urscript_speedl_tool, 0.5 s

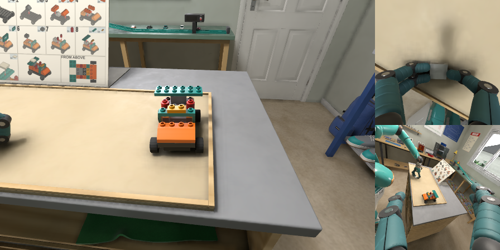R 257 -168 72, -82 23 53, 40 -43 81, 126, tips 0 -75 146, 12 74 147, -12 74 147. L -384 229 239, 0 100 0, 86 0 51, 28, tips 0 25 130, 12 -20 131, -12 -20 131. Base. Head 5 35. Camera 239, 0 58 81, 100 0 0

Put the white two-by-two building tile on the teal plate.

speedl(in_tool([0.000, 0.000, 0.000, 0.00, 0.00, 0.00]), a=5) # right
rq_move(0) # right
set_thumb([0.000, 0.000, 0.000]) # right
set_index([0.000, 0.000, 0.000]) # right
set_middle([0.000, 0.000, 0.000]) # right
speedl(in_tool([0.001, 0.003, -0.046, 0.01, 0.02, 0.00]), a=5) # left
rq_move(208) # left
set_thumb([0.000, -0.006, -0.001]) # left
set_index([0.000, 0.004, -0.001]) # left
set_middle([0.000, 0.003, -0.001]) # left
set_base([0.000, 0.000, 0.000])
set_head([0.00, 0.00])
